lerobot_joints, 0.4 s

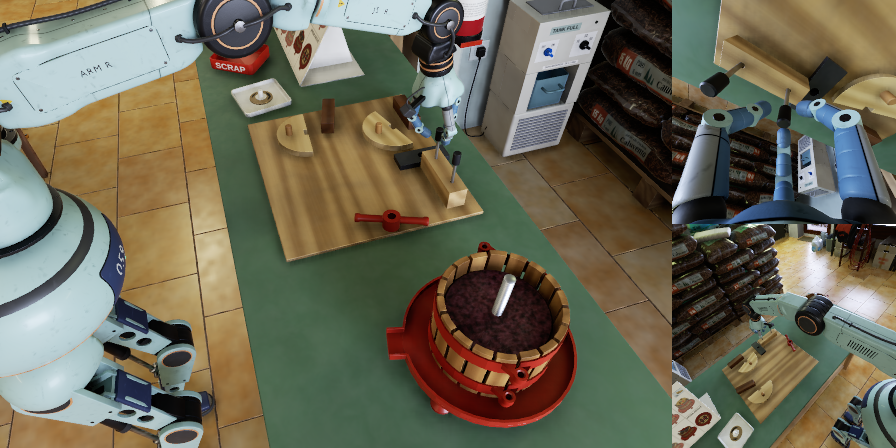R joints -8 70 35 -3 60 -80, 730 104 876, 18 0 -98, 1 100 0, 34, tips 0 -25 147, 21 12 147, -22 13 147. Torso joints 302. Base. Camera 310 -616 1491, 17 65 -74, 96 -29 -3
{"j1.pos": -8.4, "j2.pos": 69.6, "j3.pos": 34.9, "j4.pos": -2.6, "j5.pos": 59.6, "j6.pos": -79.9, "grip.pos": 24, "thumb_x.pos": 0.0, "thumb_y.pos": -25.3, "thumb_z.pos": 146.6, "index_x.pos": 21.4, "index_y.pos": 12.4, "index_z.pos": 146.8, "middle_x.pos": -22.2, "middle_y.pos": 12.5, "middle_z.pos": 147.1, "t1.pos": 302.2, "forward.pos": 0.0, "left.pos": 0.0, "turn_left.pos": 0.0}

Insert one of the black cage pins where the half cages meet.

{"j1.pos": -8.4, "j2.pos": 69.5, "j3.pos": 34.9, "j4.pos": -2.6, "j5.pos": 59.6, "j6.pos": -79.8, "grip.pos": 11, "thumb_x.pos": 0.0, "thumb_y.pos": -16.3, "thumb_z.pos": 146.6, "index_x.pos": 12.8, "index_y.pos": 7.4, "index_z.pos": 146.9, "middle_x.pos": -12.6, "middle_y.pos": 7.5, "middle_z.pos": 146.2, "t1.pos": 302.2, "forward.pos": 0.0, "left.pos": 0.0, "turn_left.pos": 0.0}
